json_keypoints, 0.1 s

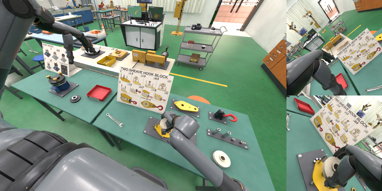R 429 11 884, 0 1 -100, 86 51 1, 71, tips 18 3 124, 27 89 125, 6 91 125, -14 43 56. L 405 451 1246, 0 0 -100, -100 0 0, 96, tips 17 13 122, 29 -106 123, 6 -107 125, -18 -107 121. Base. Camera 123 32 1437, 62 27 -73, 40 -92 0
{"right": {"points": [428.4, 9.5, 1004.0, 390.0, -12.3, 883.6, 467.7, 34.3, 884.4], "thumb": [17.6, 3.2, 124.2], "index": [27.4, 89.2, 124.9], "middle": [5.6, 91.4, 124.6], "ring": [-13.6, 43.3, 56.1]}, "left": {"points": [404.8, 451.3, 1366.3, 346.8, 451.3, 1246.3, 462.8, 451.3, 1246.3], "thumb": [16.9, 12.7, 121.9], "index": [29.1, -106.0, 123.5], "middle": [5.6, -106.9, 124.6], "ring": [-18.0, -107.0, 121.0]}, "base": [0.0, 0.0, 0.000]}

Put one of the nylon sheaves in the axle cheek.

{"right": {"points": [428.5, 9.6, 999.7, 396.4, -8.4, 879.3, 461.5, 30.6, 880.0], "thumb": [21.3, 46.4, 117.2], "index": [25.4, 67.3, 123.7], "middle": [5.6, 69.6, 120.7], "ring": [-13.4, 43.4, 56.1]}}
